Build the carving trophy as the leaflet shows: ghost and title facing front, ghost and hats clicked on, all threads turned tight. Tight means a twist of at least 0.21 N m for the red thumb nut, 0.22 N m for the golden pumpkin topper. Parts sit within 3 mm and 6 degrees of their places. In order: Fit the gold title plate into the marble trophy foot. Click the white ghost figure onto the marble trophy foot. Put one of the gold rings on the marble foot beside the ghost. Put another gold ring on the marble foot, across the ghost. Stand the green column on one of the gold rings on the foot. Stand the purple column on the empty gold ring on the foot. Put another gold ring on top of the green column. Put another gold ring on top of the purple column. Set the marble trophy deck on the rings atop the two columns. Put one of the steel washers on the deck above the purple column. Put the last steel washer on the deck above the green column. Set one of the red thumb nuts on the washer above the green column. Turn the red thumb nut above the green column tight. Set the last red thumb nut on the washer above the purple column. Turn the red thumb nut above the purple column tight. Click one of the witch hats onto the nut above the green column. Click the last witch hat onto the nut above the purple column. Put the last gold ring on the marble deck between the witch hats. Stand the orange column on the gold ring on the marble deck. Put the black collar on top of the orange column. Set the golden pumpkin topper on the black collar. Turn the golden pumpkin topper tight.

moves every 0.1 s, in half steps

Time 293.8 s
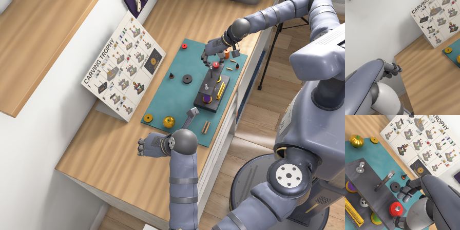C562 R506788456500600498400500509034t510520625i524569625m506569625r490540566l478540559e607739483 L458738341500600500590500457096t515512623i521394624m504394625r487393622l472396602e480717254

R520496445t504502500
R535500493t505505499
R530502550t501501500
R508502573
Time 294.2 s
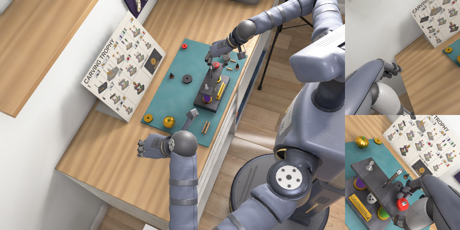C562 R511788457499600498400499509033t516525624i525573626m507573626r490540566l478540559e611736483 L458738340500600500590500457096t515512623i521394624m504394625r487393622l472396602e480717254

R480504555
R465502509
R472500452
R493496429
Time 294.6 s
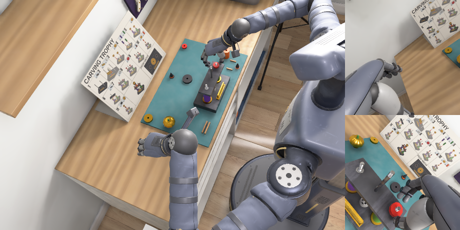C562 R506788456500600498400500509035t510519625i524569625m506569625r490540566l478540559e607739483 L458738341500600500590500457096t515512623i521394624m504394625r487393622l472396602e480717254

R522496446
R537500493t504505499
R530502550
R508502573t500501500
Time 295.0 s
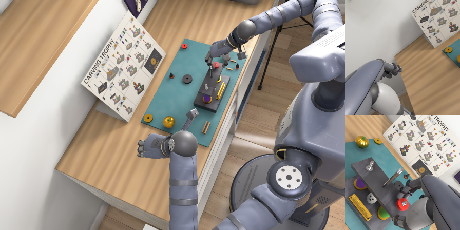C562 R511788457499600498400499509033t516525624i525573626m507573626r490540566l478540559e611736483 L458738340500600500590500457096t515512623i521394624m504394625r487393622l472396602e480717254

R480504555
R465502509
R472498452
R493498429
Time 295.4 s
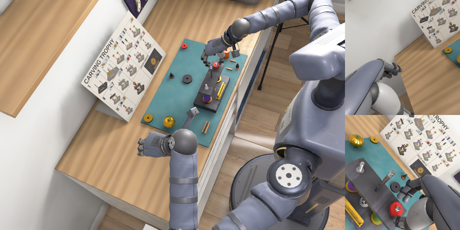C562 R506788456500600498400500509034t510520625i524569625m506569625r490540566l478540559e607740483 L458738341500600500590500457096t515512623i521394624m504394625r487393622l472396602e480717254

R522498446t504502500
R535498493t505505499
R528500550t501501500
R511502565
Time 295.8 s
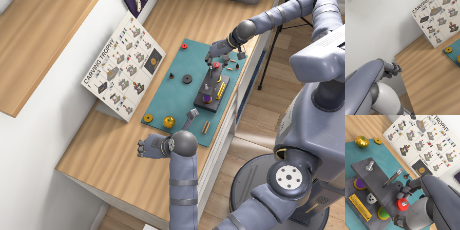C562 R511788457499600498400499509033t516525624i525573626m507573626r490540566l478540559e611737483 L458738340500600500590500457096t515512623i521394624m504394625r487393622l472396602e480717254

R494504528
R483502487
Ri499496500
R495498492
